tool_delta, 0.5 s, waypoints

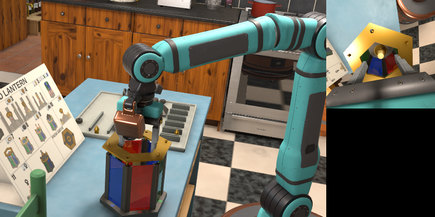R -22 539 1004, 0 100 0, 96 0 -26, 78. Camera 731, 3 39 92, 100 -8 0

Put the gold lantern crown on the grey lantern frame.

R499499510500500500514
